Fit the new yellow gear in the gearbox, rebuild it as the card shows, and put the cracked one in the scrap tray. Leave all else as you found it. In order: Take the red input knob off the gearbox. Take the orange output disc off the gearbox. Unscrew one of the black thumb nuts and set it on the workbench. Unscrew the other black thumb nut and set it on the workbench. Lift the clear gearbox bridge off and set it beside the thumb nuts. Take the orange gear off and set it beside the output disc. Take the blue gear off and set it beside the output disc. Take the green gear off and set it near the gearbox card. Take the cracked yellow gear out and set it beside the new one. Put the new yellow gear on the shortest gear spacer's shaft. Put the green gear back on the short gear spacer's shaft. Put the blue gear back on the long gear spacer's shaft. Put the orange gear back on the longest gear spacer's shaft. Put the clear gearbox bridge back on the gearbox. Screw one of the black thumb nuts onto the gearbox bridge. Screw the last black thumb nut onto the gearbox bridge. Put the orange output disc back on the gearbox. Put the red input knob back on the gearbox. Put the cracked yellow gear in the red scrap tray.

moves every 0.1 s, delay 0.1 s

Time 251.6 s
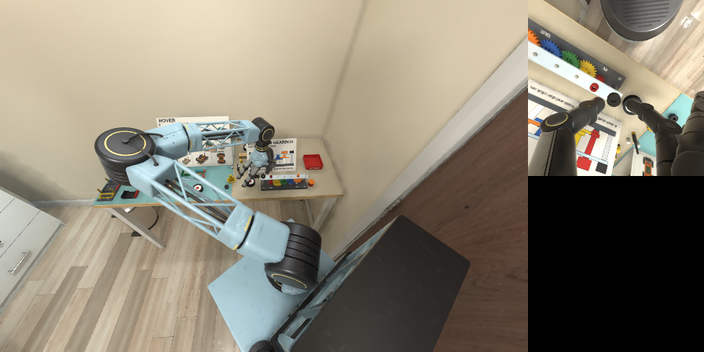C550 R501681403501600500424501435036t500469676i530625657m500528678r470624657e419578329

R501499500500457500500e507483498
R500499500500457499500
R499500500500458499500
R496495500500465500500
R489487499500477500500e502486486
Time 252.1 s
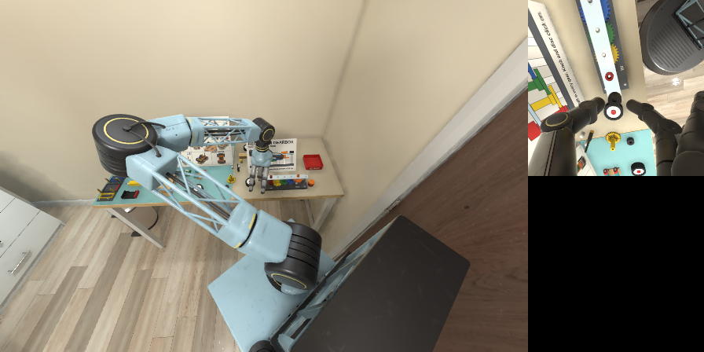C550 R502681403501600500493500400036t500469676i530625657m500528678r470624657e424567328

R475490498500485500500e494494477
R461501496500487500500e489501472
R452511496500487500500
R447516496500487500500
R446519496500487500500
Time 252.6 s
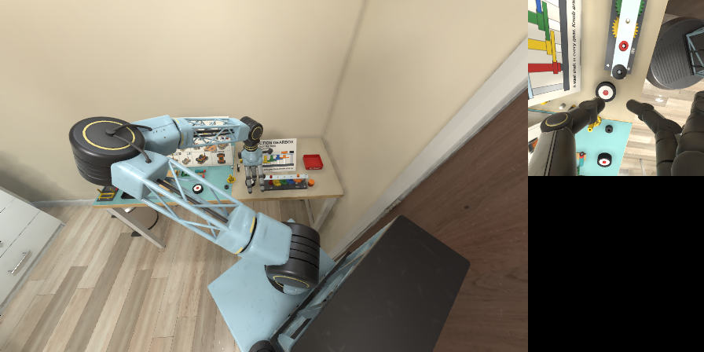C550 R483681402501600500522500403036t500469676i530625657m500528678r470624657e419567314

R446519496500487500500e487512474
R447521496500487500500e487514477
R449526496500487501500e488515482
R459528496500487501500
R472526497500487501500
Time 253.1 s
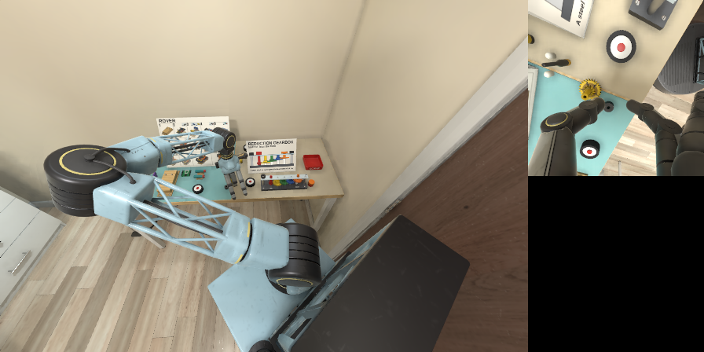C550 R455693399502600500545499411036t500469676i530625657m500528678r470624657e412576303

R485517499500491501500
R495507500500496501500
hold
hold
hold
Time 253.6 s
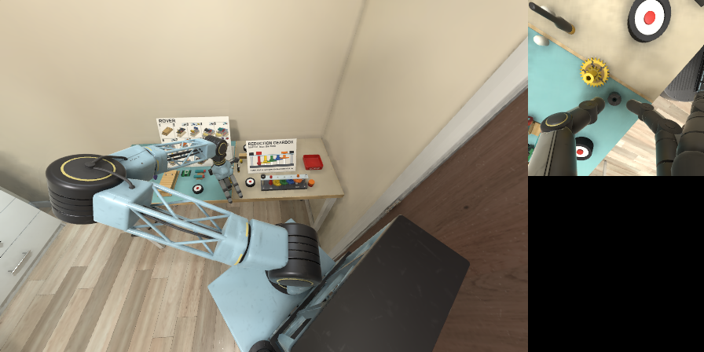C550 R450699399501600500555499416036t500469676i530625657m500528678r470624657e411577303

R500508501
R500514501
R500514502
R500509501
hold
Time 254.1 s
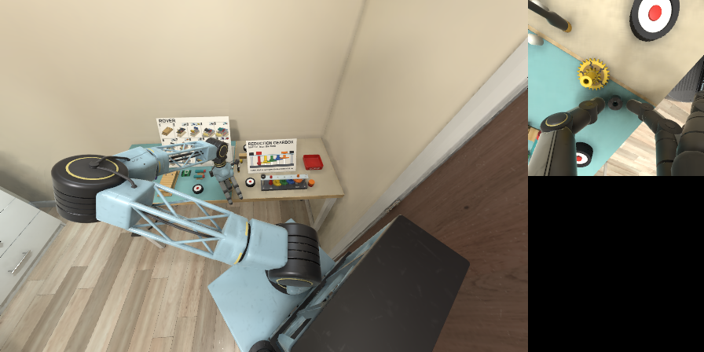C550 R450704399501600500555499416036t500469676i530625657m500528678r470624657e410580305

hold
hold
R502501501
R503501502m500501500
R503501501
hold
